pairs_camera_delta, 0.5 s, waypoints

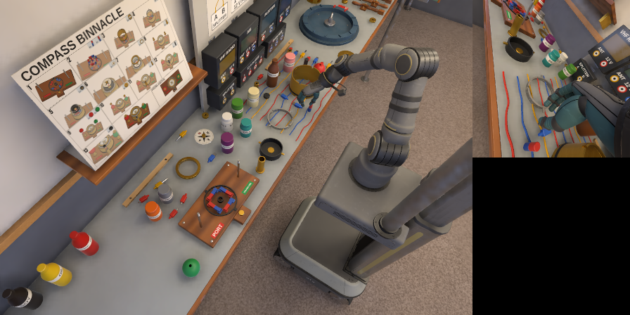R 294 -225 1304, -1 53 85, -100 3 -3, 20, tips 12 23 105, 20 55 106, 5 56 105. Base. Camera 1069, 1 -53 -85

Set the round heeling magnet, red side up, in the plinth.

position x=+34 y=-27 z=+29 rotation rx=-0.2 ry=+2.8 rz=+4.6 grip=+1 thumb thumb_x=+0 thumb_y=+0 thumb_z=+0 index index_x=+0 index_y=+0 index_z=+0 middle middle_x=+0 middle_y=+1 middle_z=+0 | base forward=-1 left=-1 turn_left=+0.0
